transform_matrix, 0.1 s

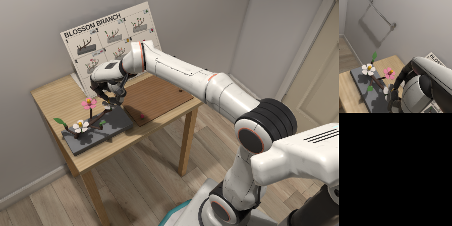R 606 -39 176, 2 1 -100, 99 15 3, 0, tips 25 49 155, 27 76 157, 9 63 91, -14 60 82, -31 58 74. Base. Camera 44 412 997, 34 -52 -79, -80 -59 4
matrix: -0.145 0.989 0.025 0.606 0.989 0.145 0.010 -0.039 0.006 0.026 -1.000 0.176; gripper: 0.000; thumb: 0.025 0.049 0.155; index: 0.027 0.076 0.157; middle: 0.009 0.063 0.091; ring: -0.014 0.060 0.082; little: -0.031 0.058 0.074
base: 0.000 0.000 0.000

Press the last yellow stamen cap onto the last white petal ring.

matrix: -0.145 0.989 0.025 0.605 0.989 0.145 0.010 -0.039 0.006 0.026 -1.000 0.170; thumb: 0.025 0.053 0.153; index: 0.027 0.072 0.155; ring: -0.014 0.061 0.081; little: -0.030 0.058 0.074
